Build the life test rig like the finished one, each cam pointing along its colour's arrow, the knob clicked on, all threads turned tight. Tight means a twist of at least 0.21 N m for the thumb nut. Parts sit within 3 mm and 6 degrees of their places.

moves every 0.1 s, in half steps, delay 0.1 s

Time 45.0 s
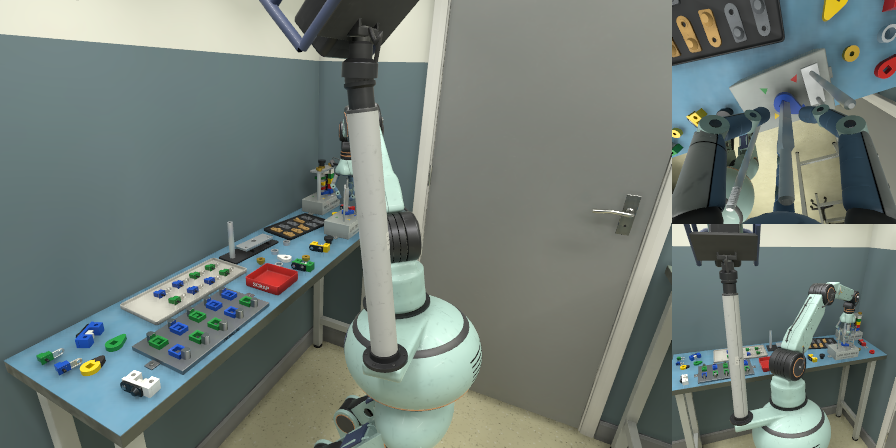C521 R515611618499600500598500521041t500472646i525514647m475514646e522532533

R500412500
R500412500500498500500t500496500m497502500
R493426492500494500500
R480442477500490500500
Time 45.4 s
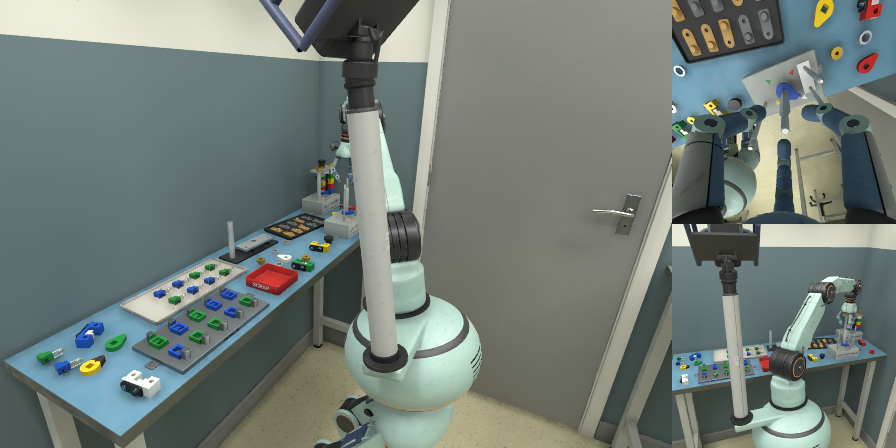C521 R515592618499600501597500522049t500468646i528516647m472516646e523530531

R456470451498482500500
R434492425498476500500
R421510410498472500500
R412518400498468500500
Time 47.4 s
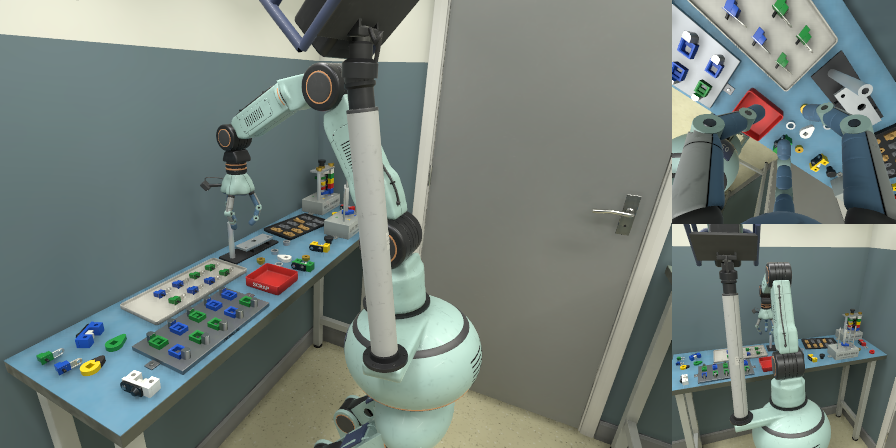C521 R428608517501600496519504598050t500467646i528516647m472517647e496510482

R408526397496468502500
R410526400498468502500
R410526398498466504500
R410524398496466504500
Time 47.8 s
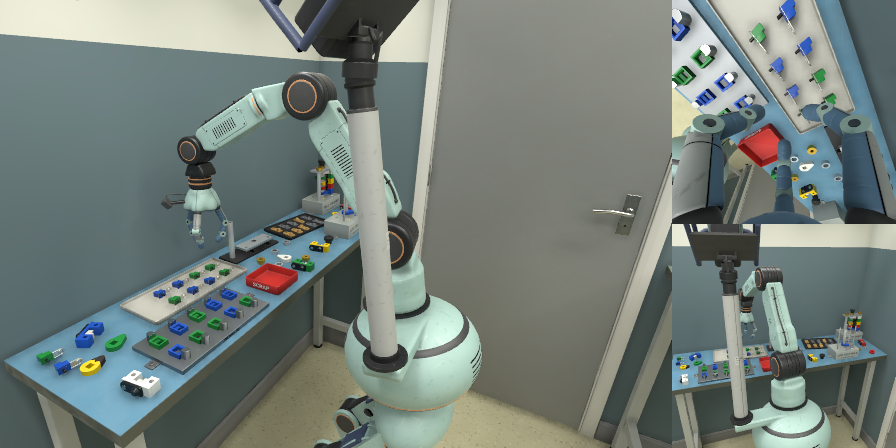C521 R409613495501600495494505600050t500467646i528516647m472517647e484516477

R408524399496468504500
R408526399496468502500
R408526397498468502500
R408526399498466504500
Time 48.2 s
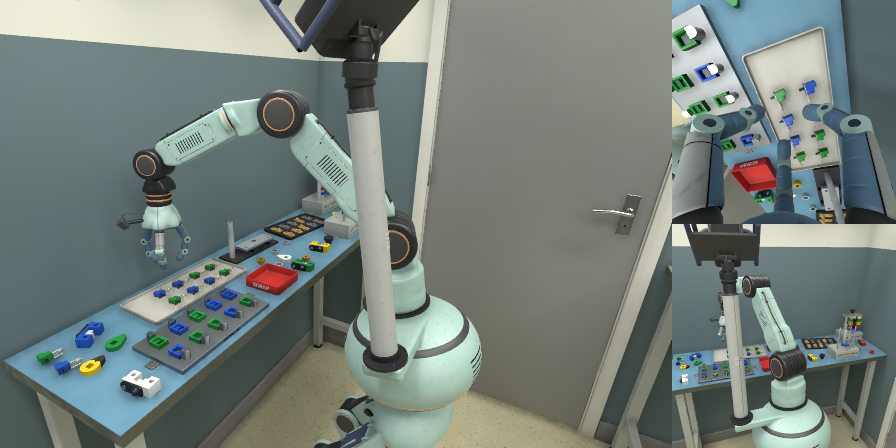C521 R390618472501600494470506595050t500467646i528516647m472517647e469528470

R410526398496466504500
R412528402496468504500
R424530415498472504500
R441534432498476504500
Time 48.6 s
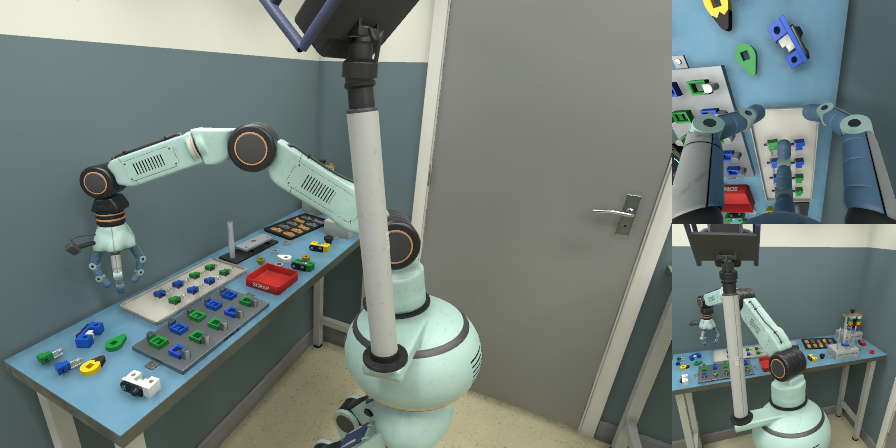C521 R371624451501600492448507585050t500467646i528516647m472517647e455548460

R465538460498484502500
R485538487498490502500
R496530498
R500520500500498502500
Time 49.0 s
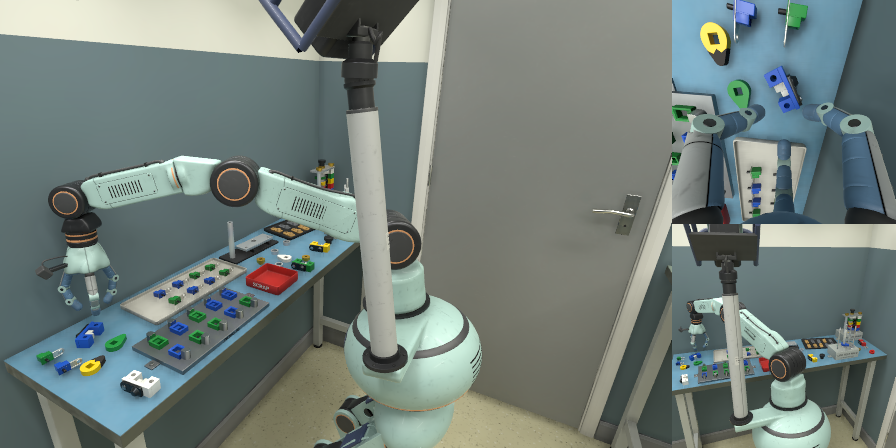C521 R365632443501600492438507579050t500467646i528516647m472517647e450558457

R500512500
R500506500
hold
hold
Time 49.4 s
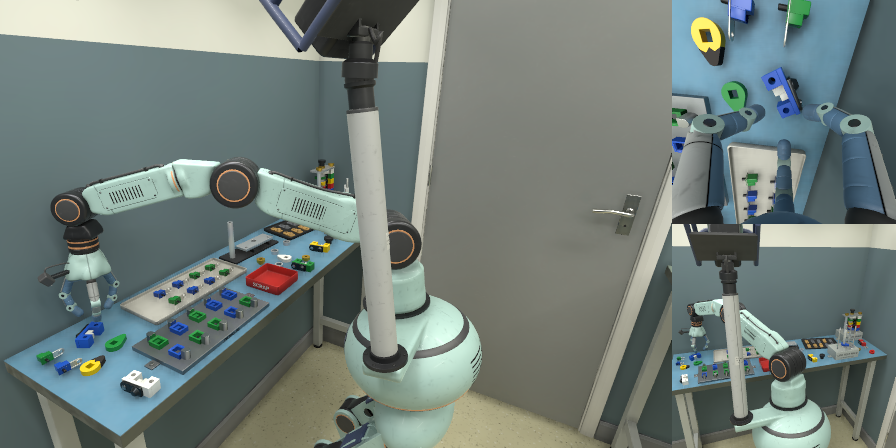C521 R365634443500600492438506578050t500467646i528516647m472517647e450558456

hold
R498506500
R496514500
R494524500
R492534501500498500500
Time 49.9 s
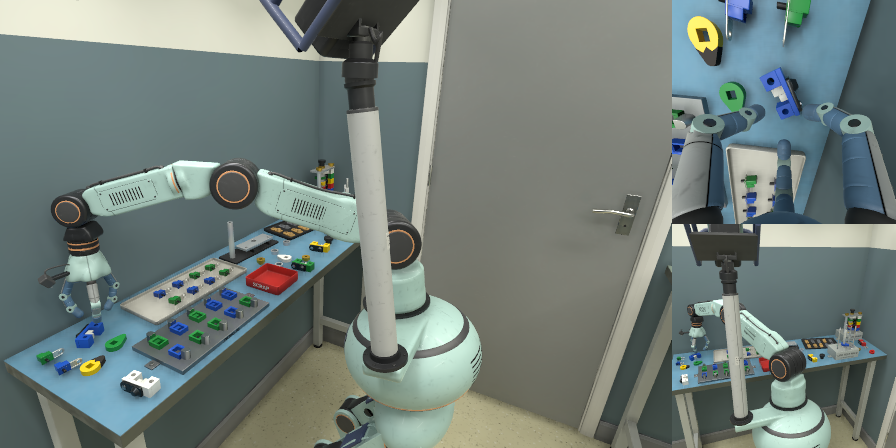C521 R364636444500600492438506578050t500467646i528516647m472517647e449560456

R494538500
R496534500t500505500i495497500m505497500
R498526500t500511500i490494500m510494500
R500516500t500512500i490494500m510494500
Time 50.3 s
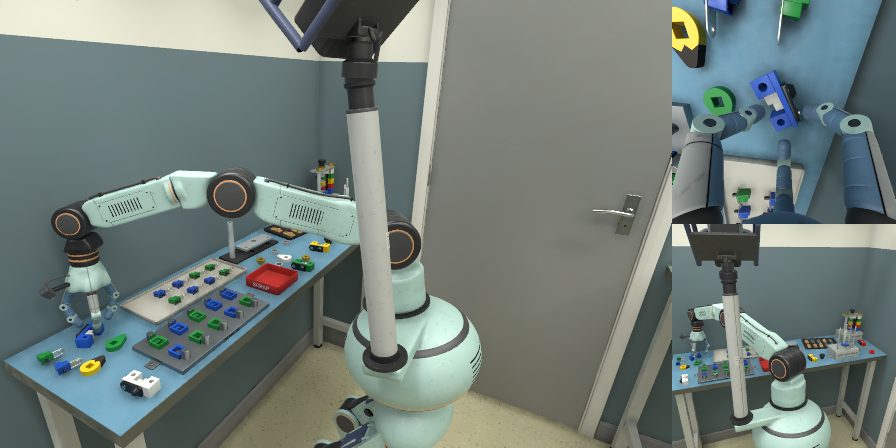C521 R363643444500600492437506578046t500469646i527515647m473516647e448565456

R500508500i489494500m511494500
Rt500502499i495497498m503498499
Rt500507496i487492493m508495495
Rt500514493i480488488m513492491
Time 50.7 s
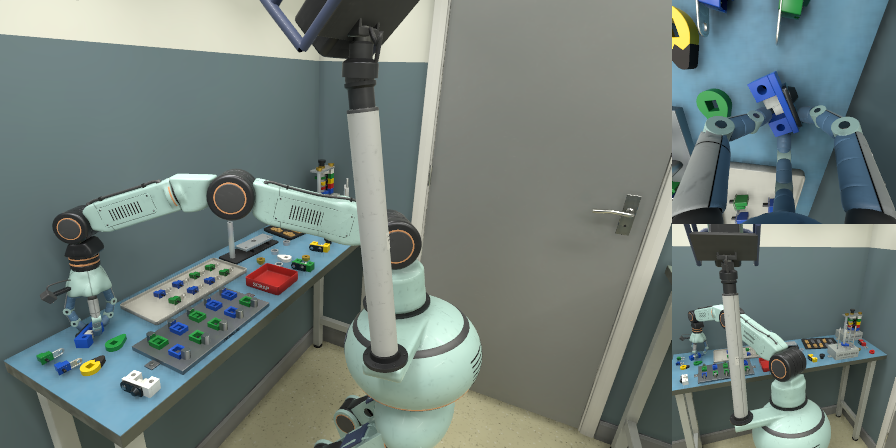C521 R363644443500600492437506578031t500475647i522513648m483510646e448565456

Rt500517492i481487488m515491490
Rt500516493i484486490m511494493
R500498500i486485491
R500492500i486484491
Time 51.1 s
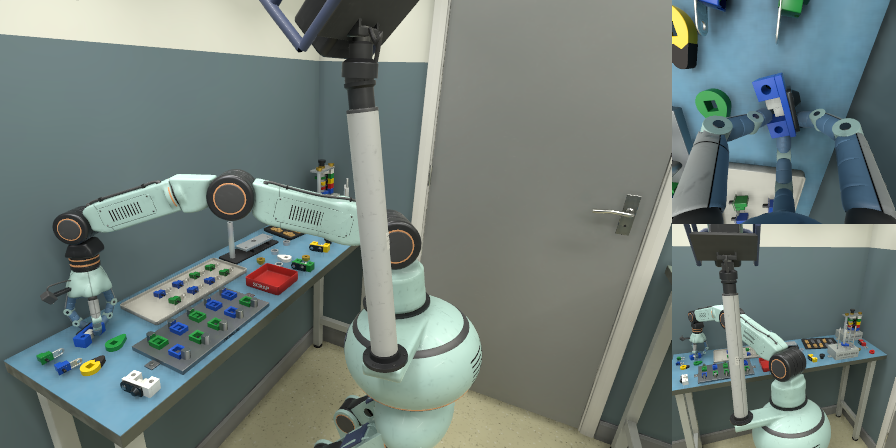C521 R363645444500600492437506578025t500476646i518514645m487507643e448565456

R500480500m510494494
R502464500
R504452498
R517454491i487483491m510495495
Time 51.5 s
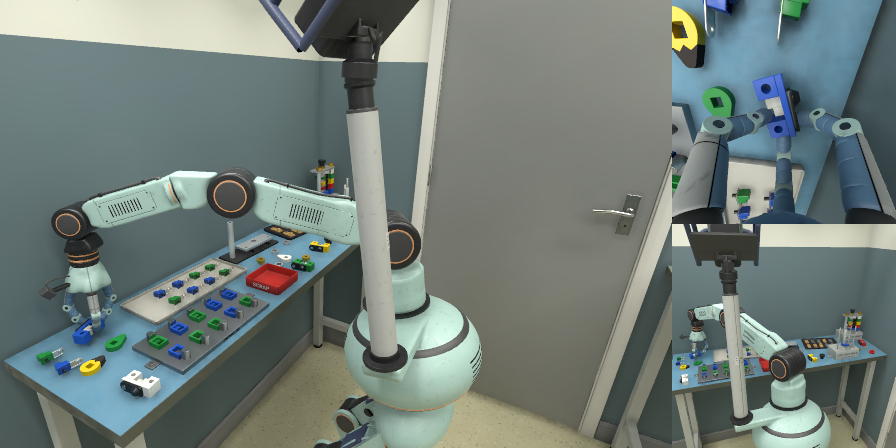C521 R363639444500600492437506578025t500476646i518514645m487507643e449562456

R531464484
R531476484
R523488490500500498500
R512496495i487482490m509495495
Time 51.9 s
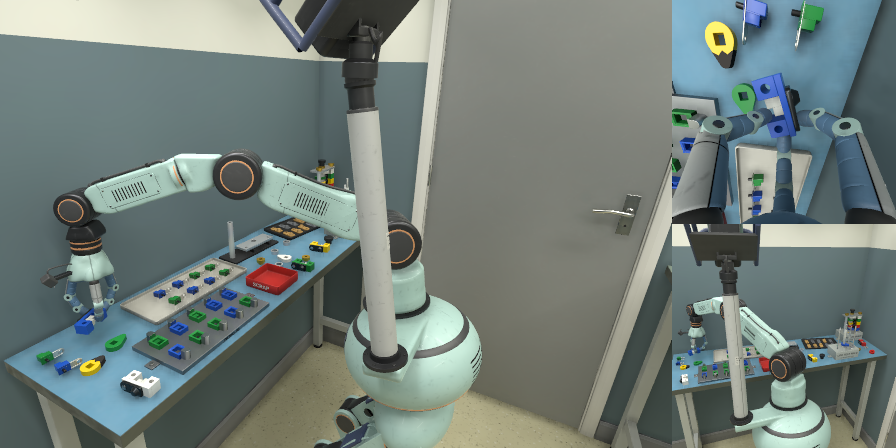C521 R369633441500600492437506578025t500476646i519513645m488507643e453551456

hold
hold
hold
B500499500
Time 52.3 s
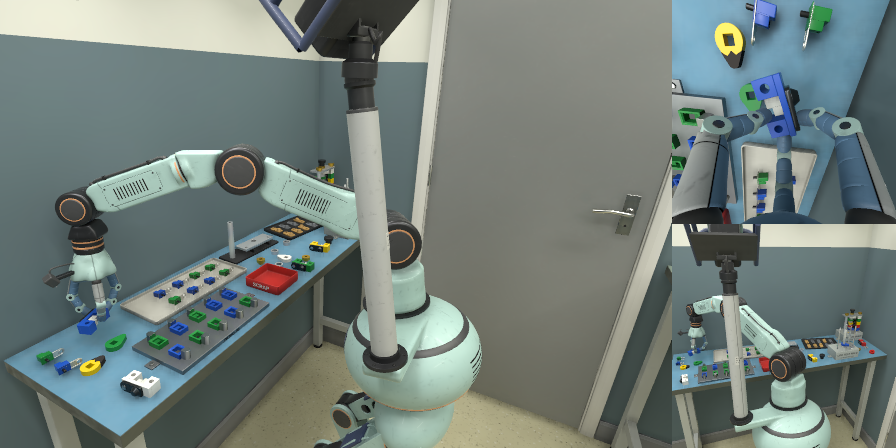C521 R370632440501600492437507578025t500476646i519513646m488507643e453551456

Ri487481490 B500496500
B500491500
Rm508495496 B500486500
B500482500
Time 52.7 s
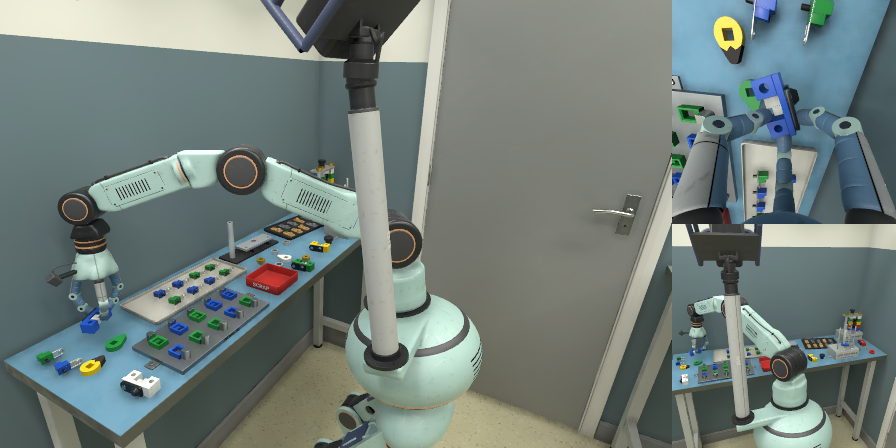C521 R371632443501600492437507578025t500475646i520512646m488507642e455551459

B501478500
B501474500
B501471500
Rm506496497 B500468500
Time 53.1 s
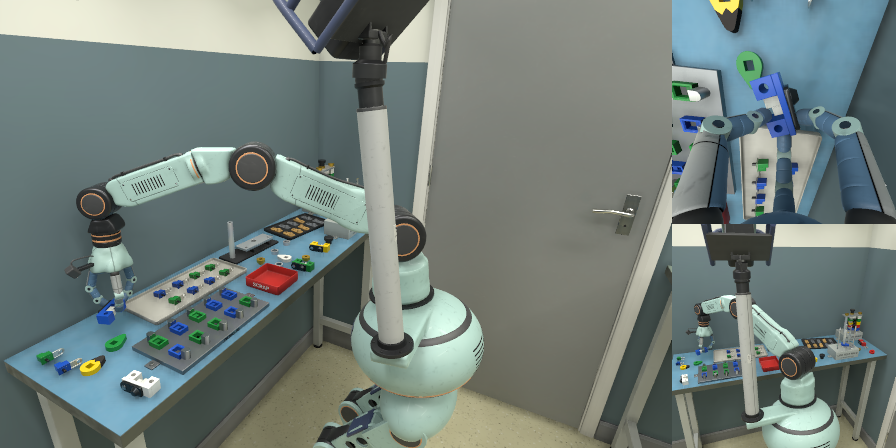C521 R376632453501600492437507578025t500475646i520512646m488507643e460551468

B500466500
Ri487481491 B501465500
B501463500
B501462500
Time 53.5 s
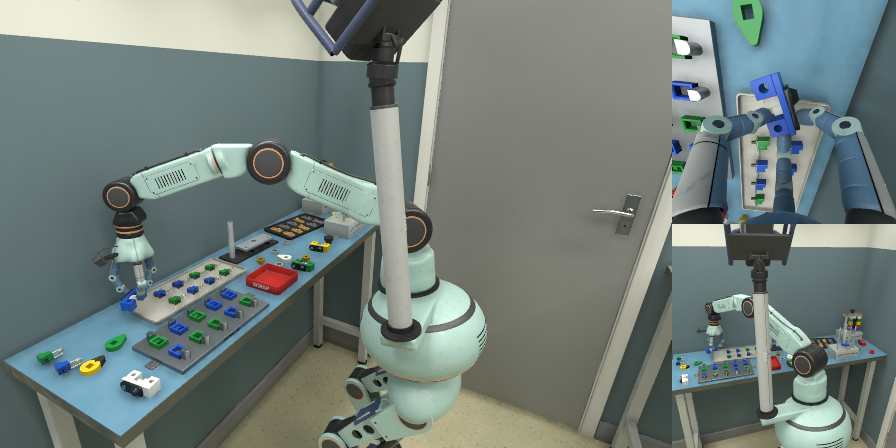C521 R383633467501600492437507578025t500475646i520512646m488507643e466551482

B501462500
B501463500
Ri486481489m505496497 B500464500
B500466500
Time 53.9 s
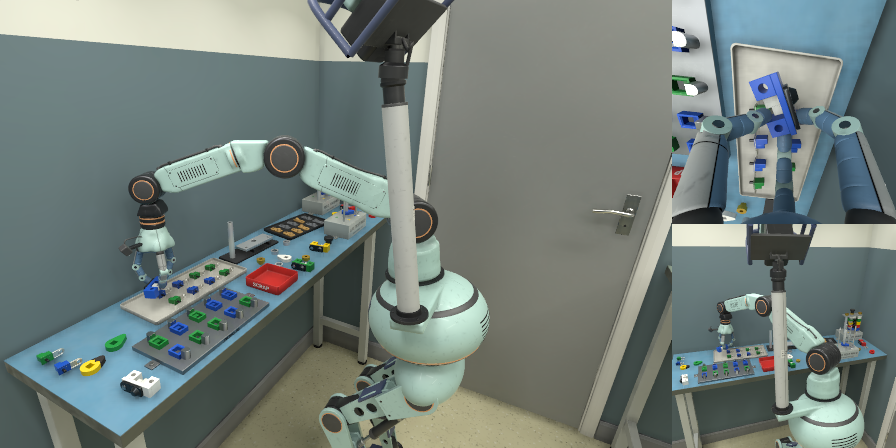C521 R390632481501600492437507578025t500475646i520512646m488507643e473551497

B501468500
B501471500
B500475500
B500478500
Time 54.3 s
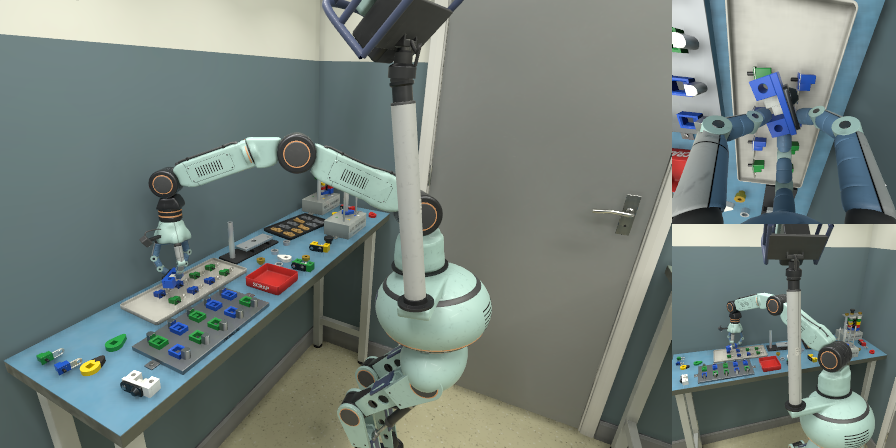C521 R395632493501600492437507578025t500475646i520511646m488507643e479551508

Rm504496498 B500482500
B501487500
B501491500
hold
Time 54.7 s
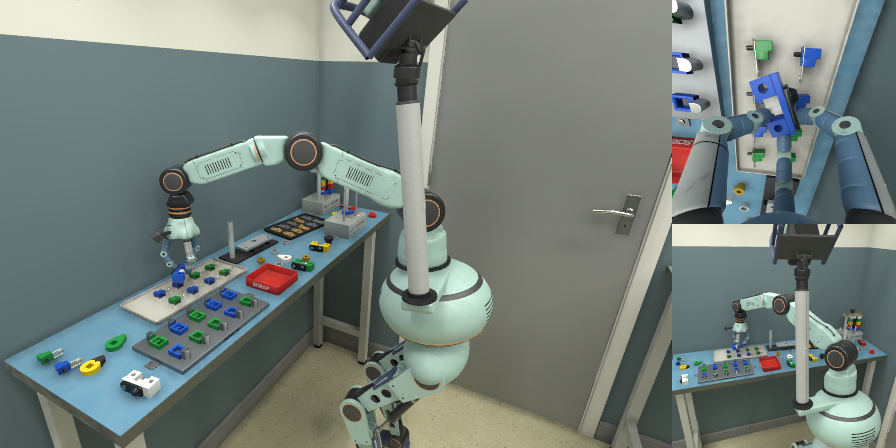C521 R398632499501600492437507578026t500475646i520511646m488507643e482551514

hold
hold
hold
hold
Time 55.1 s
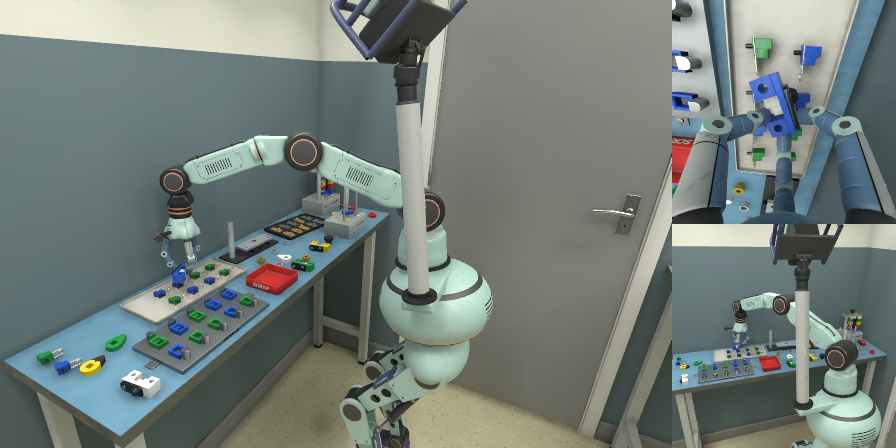C521 R398632498501600492437507578025t500475646i520511646m488507643e482551514

R500486502
R504472504500498500500
R522460524500494500500t500517492i487481490m503495498
R544456551500488500500
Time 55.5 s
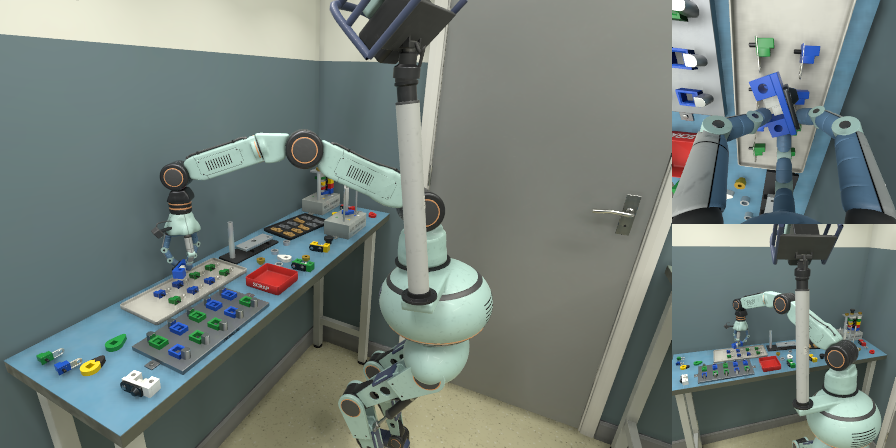C521 R400627501501600492436507576026t500475646i520511646m488507643e484546515

R564452575500482500500
R577454589500480500500
R586456600502478500500i485484490m505495497
R586460600502478498500
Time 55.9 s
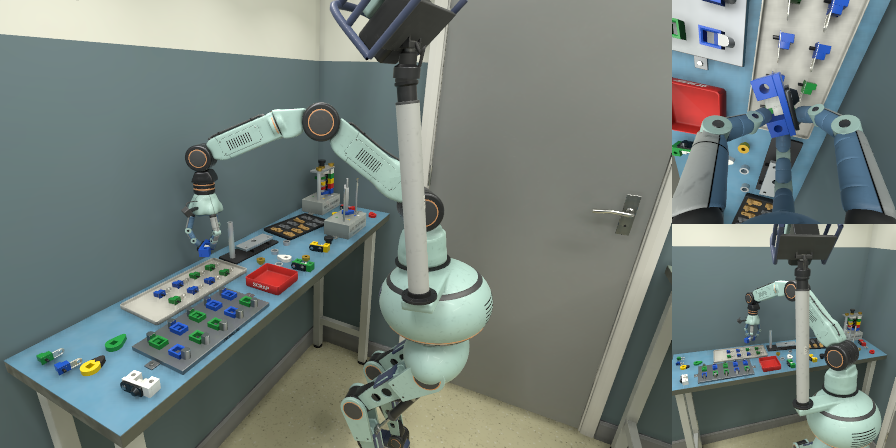C521 R415618519501600492425506566026t500475646i522509646m487506644e497528525

R586460600500478498500
R588462602500478498500
R588462604502478498500
R586464602502478498500
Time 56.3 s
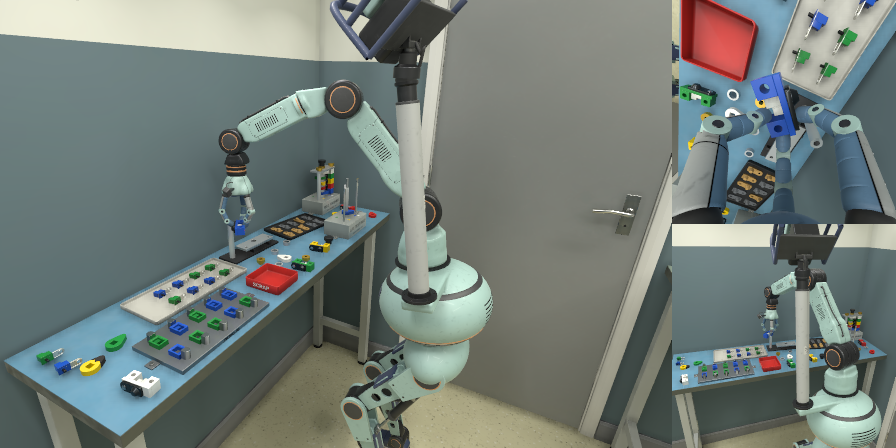C521 R434610541502600493416506553026t500475646i522509646m487506644e512515533

R586464602502478498500
R586466602502478498500i484485490
R588466604500478498500
R588466604500478498500
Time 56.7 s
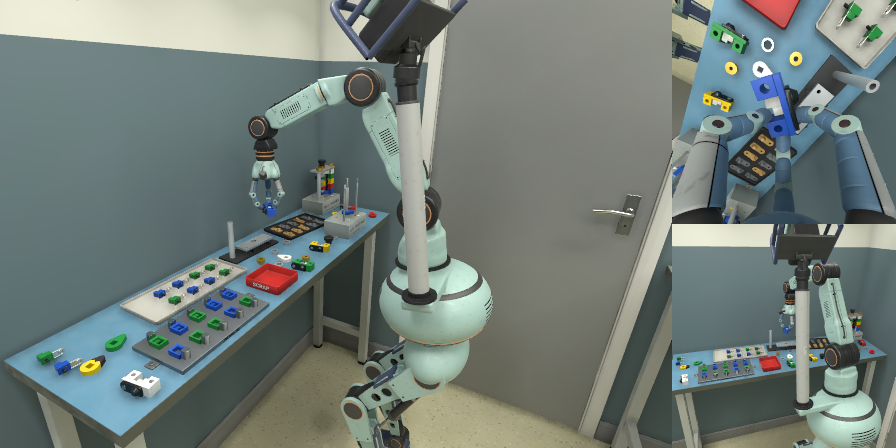C521 R453602563503600493408505539026t500475646i522509646m487506644e526508537

R586466602502478498500
R588466606502478498500
R588468606502478498500
R588468606502476498500
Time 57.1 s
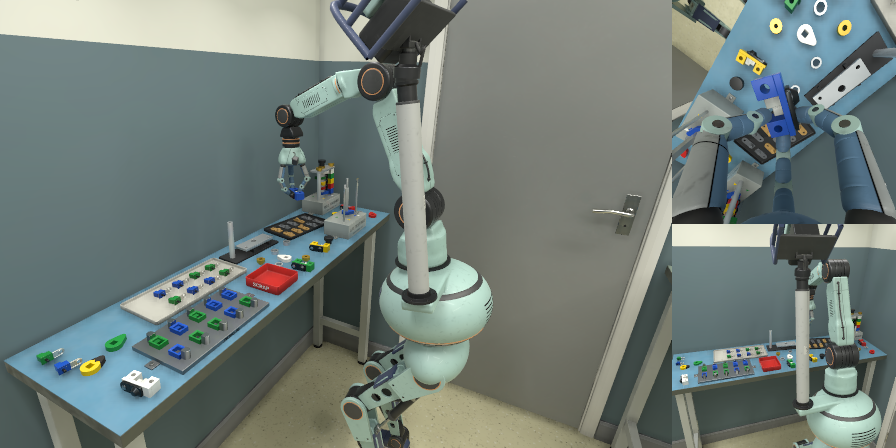C521 R472595585504600494403505523026t500475646i521510646m487506644e535505539

R588468604500476498500
R586468604500478498500
R586468604502480498500
R588468606502478498500
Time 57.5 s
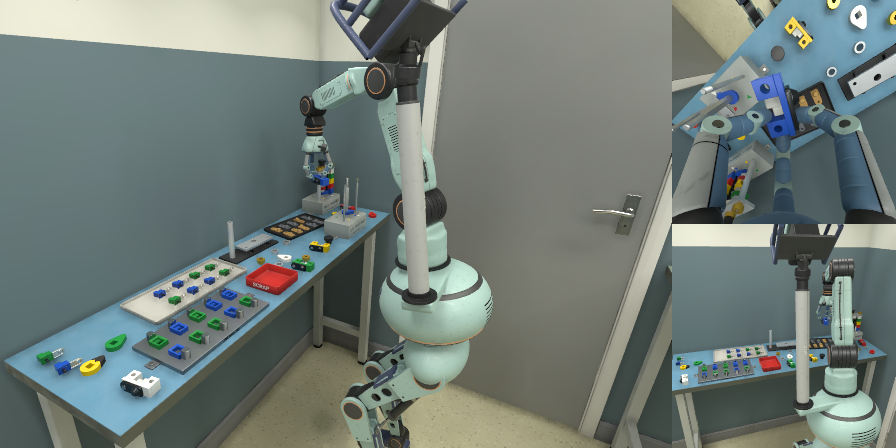C521 R491588606505600495400505507026t500475646i521510646m487506644e539505544

R588470606500478498500
R586474604500478498500
R577480593502480498500
R562488576502484498500i484486490
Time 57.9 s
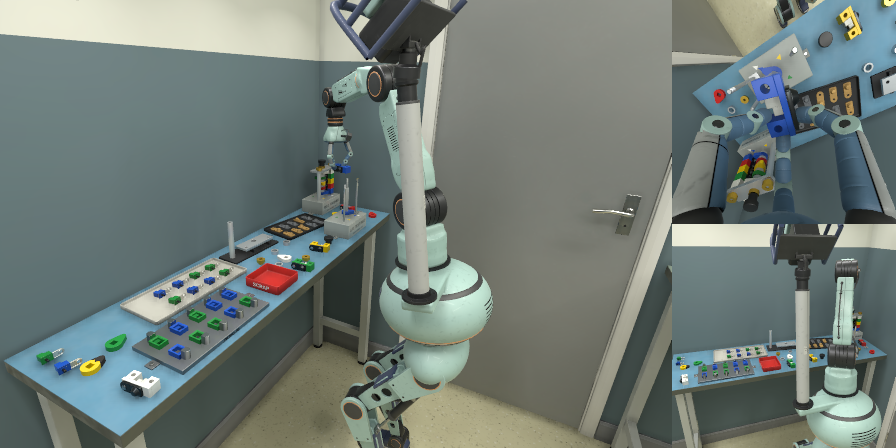C521 R509583628506600495401506491026t500475646i521510646m487506644e541507553

R538504547500488498500
R518520523500492498500
R505524508
R502518502
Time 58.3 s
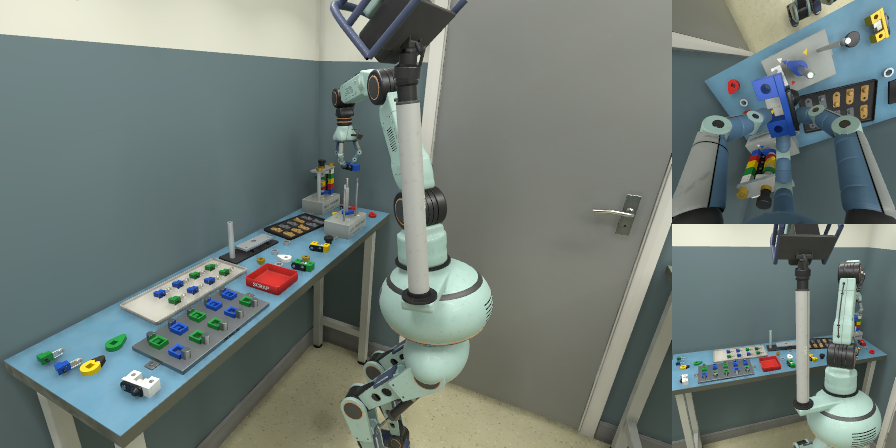C521 R514585634507600495401506484026t500476646i521510646m487507644e541509557

R500512500
R500506500
hold
hold
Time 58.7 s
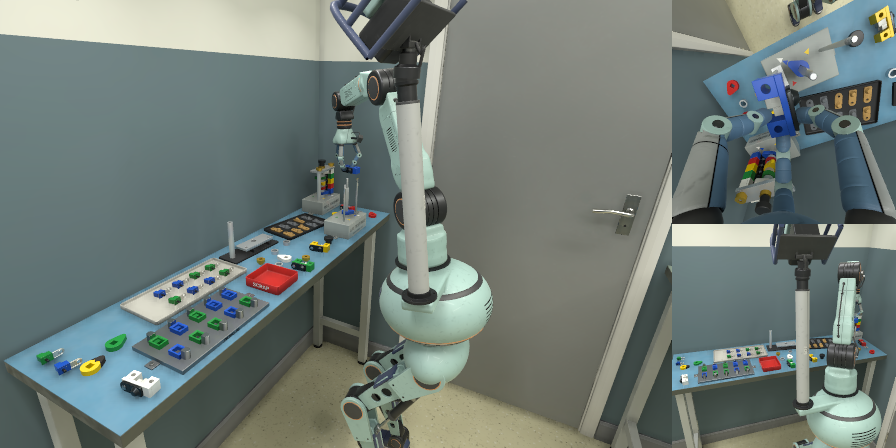C521 R514587634507600496401507485026t500476646i521510646m487507644e541509557

R502506498496480500500
R504512494492464503500
R504518496490474505500
R502522500490492505500
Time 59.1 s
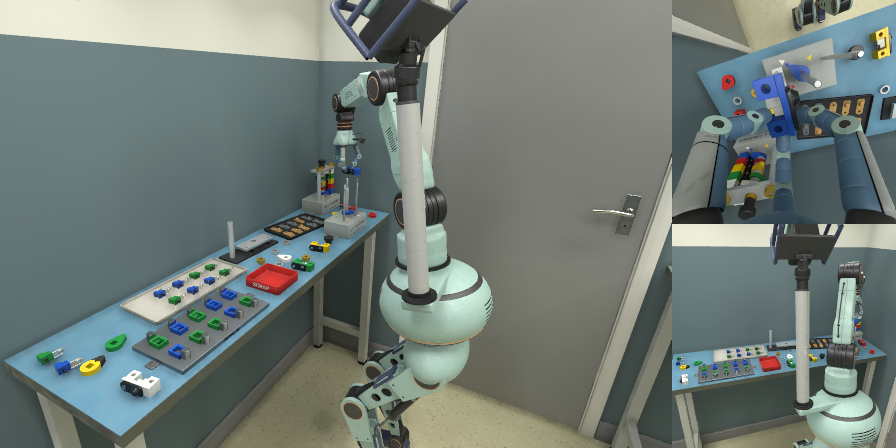C521 R515589633506599492405504468026t500476646i521510646m487507644e541510559

R500524502
R500524500
R498522498500498500500
R496520500500496500500
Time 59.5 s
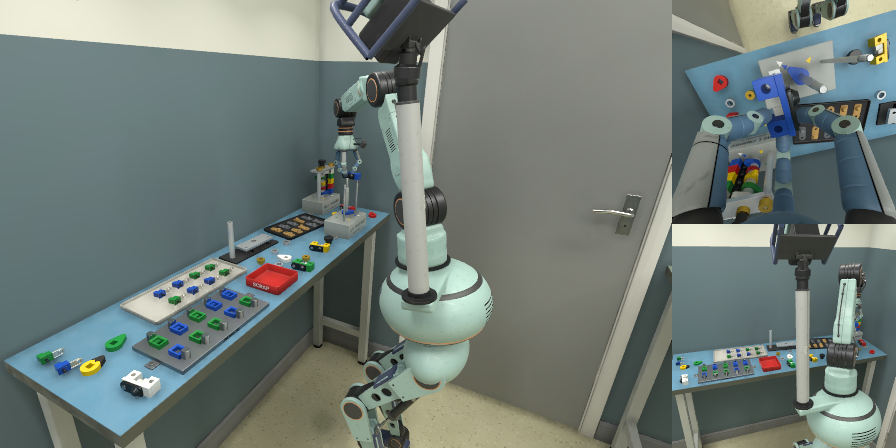C521 R515595633506599490406502467026t500476646i521510646m487507644e540511561

R498520500502498500500
R500520500504500500500
R500512500
R500504500
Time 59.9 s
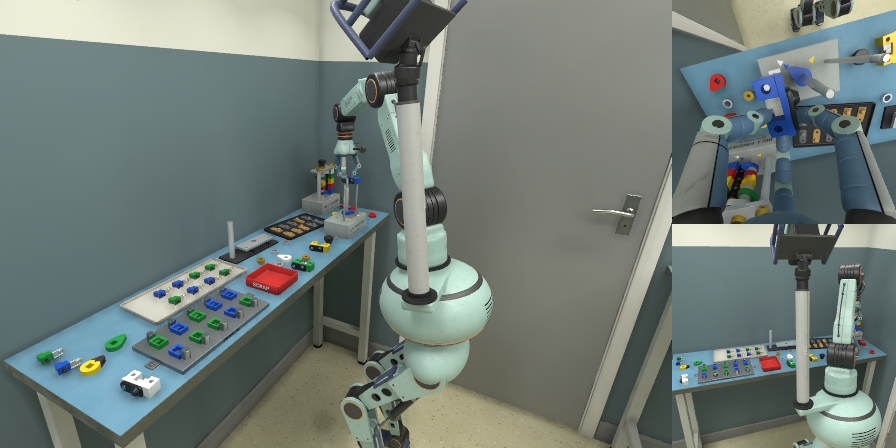C521 R514598633506599491406503466026t500476646i521510646m486507644e540511561

hold
hold
R500506500504502498500
R500518498506502496500
R500534498t501517492i483486490
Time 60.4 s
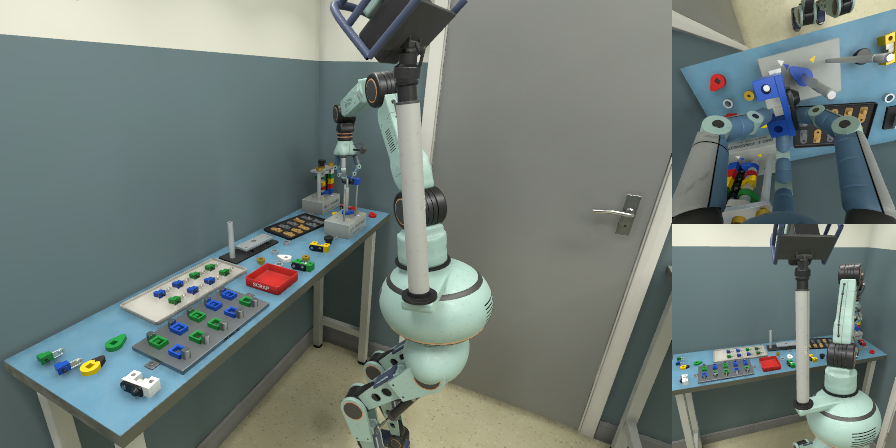C521 R515600633507600493406504467026t500476646i521510646m486507644e539511560

R500548500502500500500
R500560500
R500566498
R500564500
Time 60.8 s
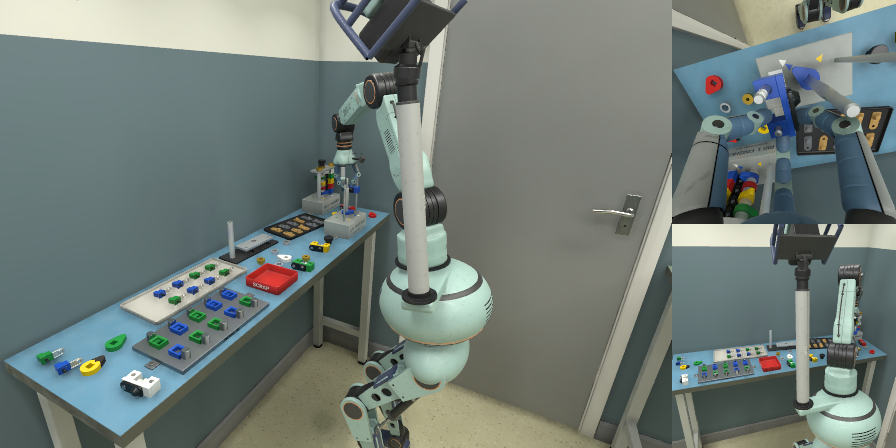C521 R515611633508600494406505467026t500476646i520511646m486507644e538513563

R500558500
R500540498
R500524498
R500510500
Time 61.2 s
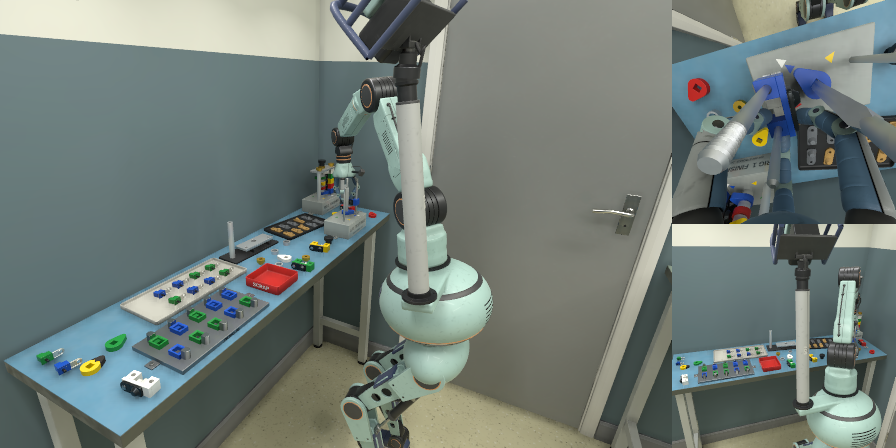C521 R515622633508600494406505467026t500476645i520511646m486507644e536516567

hold
hold
Rt500513495i487489493m505496497
Rt500504498i496496498m502499499
R500496500t500499500i501500500m499500500
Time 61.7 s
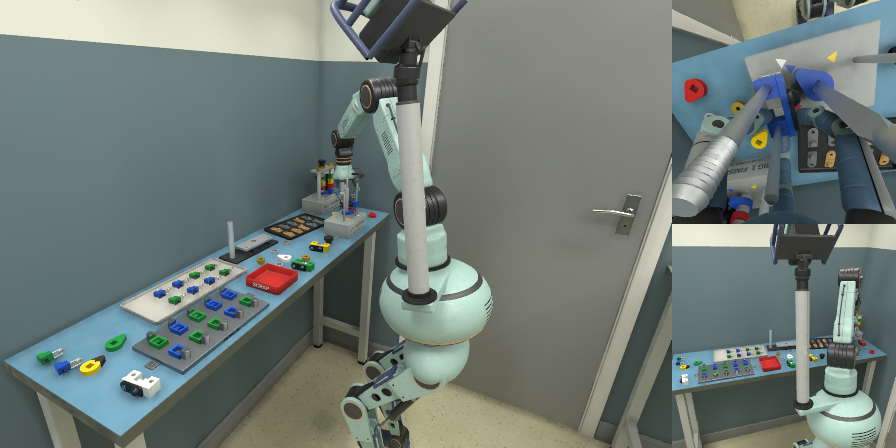C521 R515622633508600494406505467027t500476646i521511646m486507644e536516567

Rt500497500i503501500m497501500
R500496500t500496500i503502500m496502500
R500494500
R500482500t500499500
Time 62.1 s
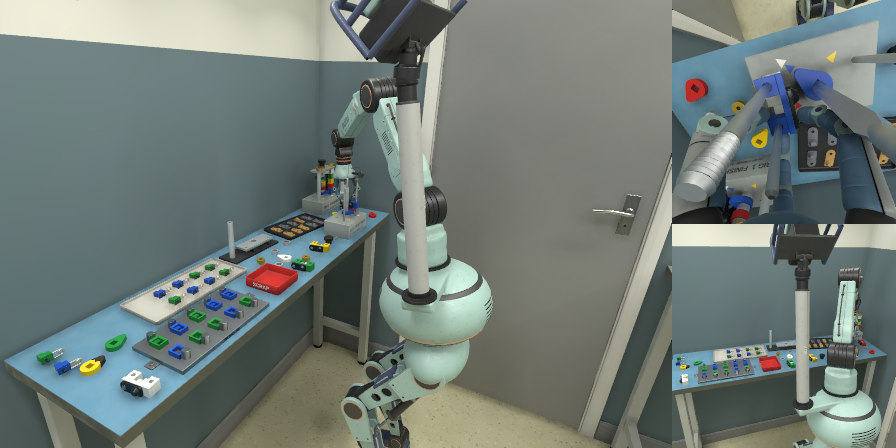C521 R515621633508600494406505467034t500471646i524513646m483509644e536516566

R500470500i502501500m494504501
R500446500m493505502
R500424500t500499500i501501500m494505502
R500410500t500499501m496503502
